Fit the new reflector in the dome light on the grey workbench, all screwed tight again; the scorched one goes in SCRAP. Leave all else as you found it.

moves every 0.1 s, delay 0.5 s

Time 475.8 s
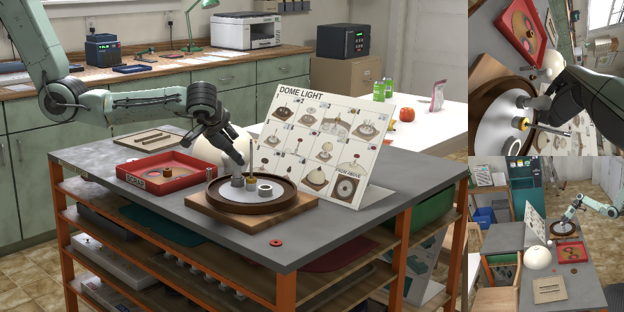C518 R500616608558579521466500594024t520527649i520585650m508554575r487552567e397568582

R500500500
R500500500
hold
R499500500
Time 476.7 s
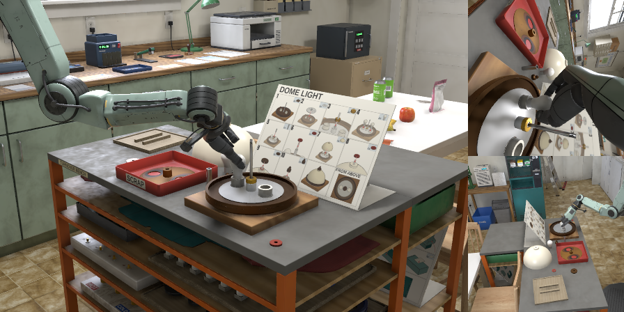C518 R501618608558579521466501594023t520527649i519585650m508554575r487552567e397568582

R500501506500530500500
R500501505500528499500
R501501504500527499500
R501501503500525499500
R501500503500522499500
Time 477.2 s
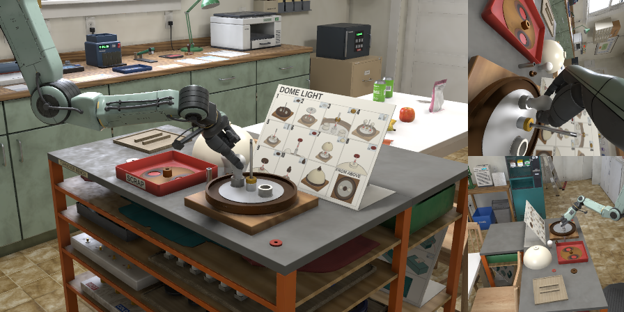C518 R501618608561579506491500600023t519527649i520585650m508554575r487552567e386572585

R501500503500521500500
R502501503500521500500
R502501502500521499500
R502500502500520499500
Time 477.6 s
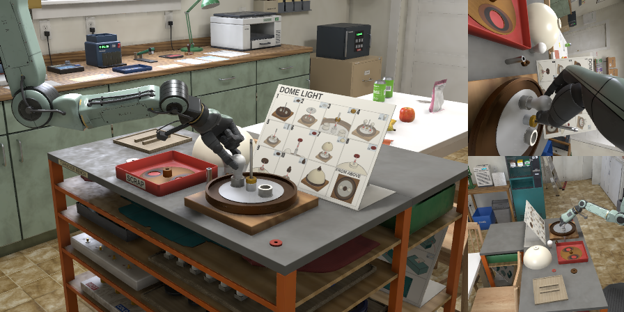C518 R501618609557579479533500594023t519527649i520585650m508554575r487552567e375574588

R502500502500520500500
R503501502499522500500
R503501502499522500500
R503500501500524500500
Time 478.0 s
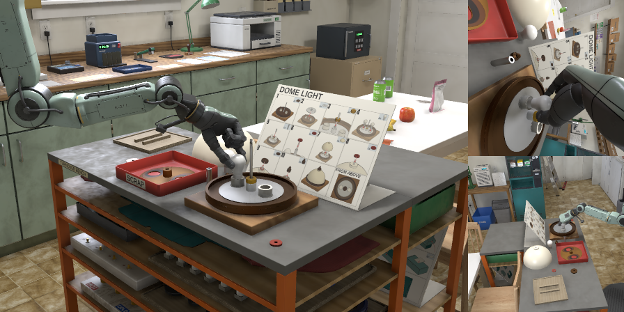C518 R501618609548579462562500579023t519527649i520585650m508554575r487552567e374574590

R503501501500527500500
R504501501499528500500
R504500500499529500500
R504500500500530500500
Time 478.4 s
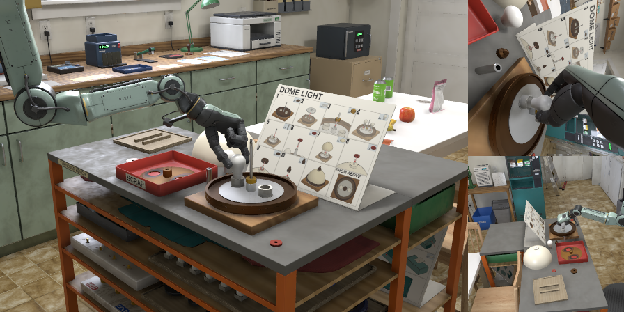C518 R501618610531579447586500551023t519527649i520585650m508554575r487552567e379573593

R504500499500531500500
R504500499500530500500
R504501498500529501500t501511498
R503500498500521501500t501505499i501494499
